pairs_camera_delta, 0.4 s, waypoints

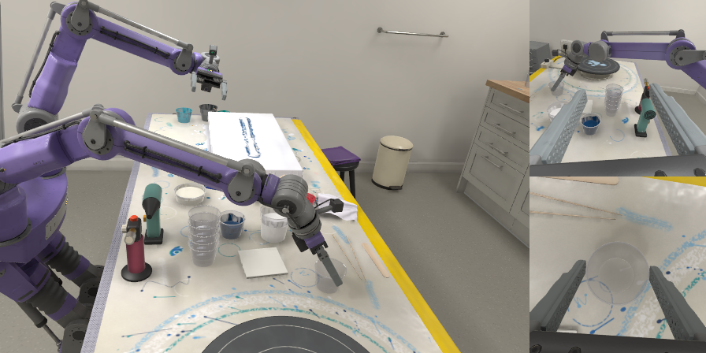R 157 219 1000, 44 75 50, 22 45 -87, 80. L -165 -250 1237, 12 56 -82, -94 -22 -28, 80. Camera 682, 9 -89 -45

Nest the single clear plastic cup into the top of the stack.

R: position x=+0 y=+0 z=+0 grip=-10 | L: position x=+0 y=+0 z=+0
